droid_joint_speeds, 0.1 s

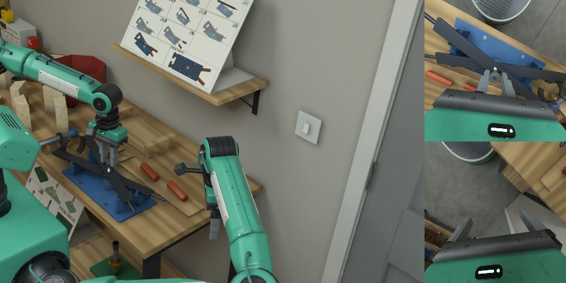R joints 111 52 -85 110 -69 106 -79, 501 -250 958, -1 1 -100, 64 77 0, 110. L joints 140 38 -121 116 126 -78 79, 468 163 932, -1 0 -100, -26 97 0, 27. Torso joints 404. Base. Camera -256 -941 1830, 62 58 -53, 72 -69 8

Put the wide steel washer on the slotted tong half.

[0.00, 0.00, 0.00, 0.00, 0.00, 0.00, 0.00, 0.00, -0.03, 0.01, -0.01, 0.02, -0.04, 0.03, 0.01, 0.85, 0.000, 0.000, 0.000, 0.00]
